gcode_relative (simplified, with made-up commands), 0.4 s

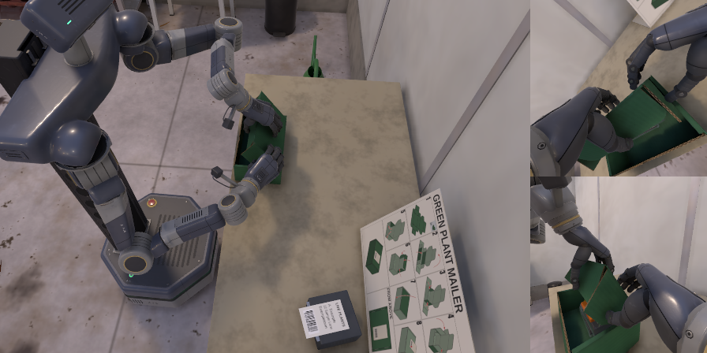R 478 12 138, -4 82 -57, 71 43 56, 53, tips 15 13 124, 21 80 126, 4 81 125, -12 81 122, -28 83 109. L 463 101 148, -4 17 -98, -100 1 5, 72, tips 15 -6 125, 20 -94 125, 4 -92 125, -13 -90 122, -28 -89 109. Base. Camera 536 -718 1119, -4 55 -83, 100 9 1

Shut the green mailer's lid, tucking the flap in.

T1 G91 G1 X3.1 Y-13.6 Z4.3 A1.8 B2.7 C-1.8 S70.4
T1 M100 (thumb) 0.0 -6.0 0.0
T1 M100 (index) -1.0 7.4 -0.3
T1 M100 (middle) 0.0 5.8 0.0
T1 M100 (ring) 0.0 6.6 0.1
T1 M100 (little) 0.6 3.9 0.0
T2 G91 G1 X-2.6 Y0.2 Z-1.1 A-0.1 B-0.6 C0.0 S57.5
T2 M100 (thumb) -0.6 3.8 -0.4
T2 M100 (index) 0.0 -1.8 -0.5
T2 M100 (middle) 0.0 -2.1 0.1
